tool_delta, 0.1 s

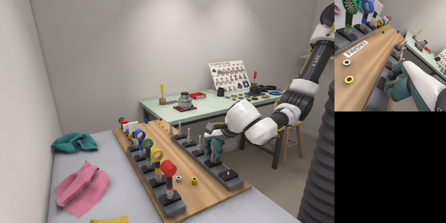R 149 396 602, 0 100 0, -43 0 90, 14, tips 16 30 124, 24 58 125, 6 60 125, -10 43 56, -22 42 51. Base. Camera 459, -1 34 94, 100 4 0

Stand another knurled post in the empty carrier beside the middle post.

R499501501500500528486t501513496i498492497m500494497r500500500l501499500 B500500500
